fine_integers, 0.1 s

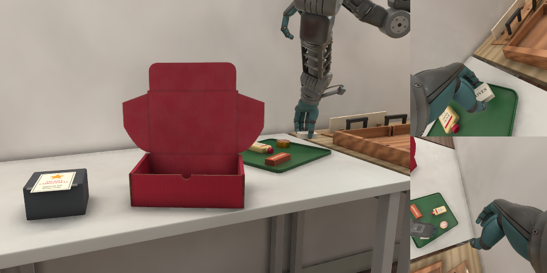R 358 -61 1211, -24 -9 -97, 91 33 -26, 40, tips 15 19 124, 21 74 125, 4 75 125, -12 75 122. L 245 58 871, 1 0 -100, -67 74 -1, 35, tips 16 -20 124, 21 -70 126, 4 -70 126, -13 -69 122. Base. Camera -302 1226 1145, 64 -74 -22, -76 -66 -1
35840,-6061,121137,-17047,-24385,3185,4005,1527,1941,12392,2097,7431,12495,406,7463,12492,-1245,7518,12179,24498,5798,87079,-11199,29259,-46,3492,1554,-2013,12428,2096,-7046,12556,386,-6964,12568,-1255,-6860,12167,0,0,0

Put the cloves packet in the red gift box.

35839,-6082,121127,-17046,-24385,3182,4025,1454,1842,12388,2094,7449,12497,402,7488,12494,-1248,7503,12177,24321,6306,88879,-11327,29210,-45,1992,1509,-3357,12146,2077,-6307,12416,402,-6528,12454,-1222,-6620,12179,4,7,0
